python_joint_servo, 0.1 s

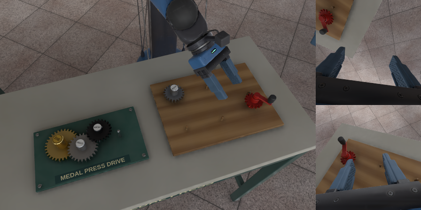R joints -7 4 88 23 -46 149, 613 -88 122, 68 37 -63, 48 -88 1, 58. L joints -4 26 89 0 -107 19, 605 179 216, 14 -1 -99, -25 97 -5, 94. Torso joints 832. Camera 908 -384 637, -50 17 -85, 33 94 -1
right.servo_j([-0.121, 0.076, 1.537, 0.401, -0.803, 2.605])
right.gripper.move(0.058)
left.servo_j([-0.069, 0.453, 1.558, 0.000, -1.868, 0.330])
left.gripper.move(0.094)
torso.move(0.832)

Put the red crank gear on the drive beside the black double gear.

right.servo_j([-0.202, 0.131, 1.468, 0.420, -0.796, 2.578])
